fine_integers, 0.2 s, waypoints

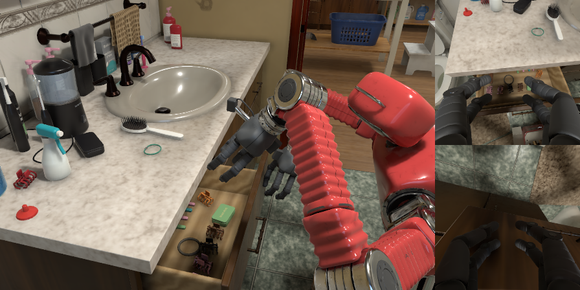R 492 31 706, 37 10 -92, -27 96 -1, 27, tips 18 -22 146, 18 21 146, -18 21 146, -18 -21 146. L 580 270 945, 62 -9 -78, -14 -99 0, 56, tips 18 36 146, 18 -36 147, -18 -36 146, -18 36 147. Camera 413 917 1392, 23 -82 -52, -96 -27 -1
49200,3069,70640,-3804,27267,671,2738,1795,-2199,14621,1842,2139,14637,-1842,2118,14610,-1842,-2128,14630,57965,26989,94538,29091,-1971,10307,5561,1842,3593,14642,1842,-3568,14684,-1842,-3601,14647,-1842,3604,14655

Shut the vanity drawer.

52943,3438,70552,-2940,26152,727,2747,1792,-2184,14617,1842,2159,14639,-1842,2155,14573,-1842,-2185,14640,57960,26991,94548,29091,-1971,10305,5508,1842,3571,14639,1842,-3537,14680,-1842,-3626,14662,-1842,3631,14669
